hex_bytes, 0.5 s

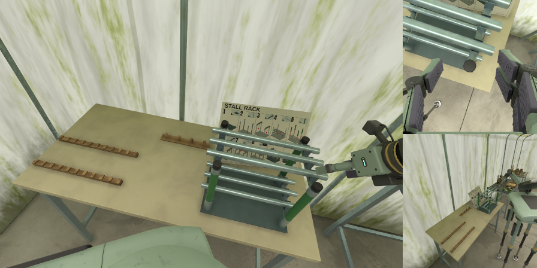R 384 387 297, -4 89 46, 99 -1 11, 74. Base. Camera 781, 6 70 72, 100 -9 0

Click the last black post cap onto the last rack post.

7FF7FC8058037FF7FE000800800800
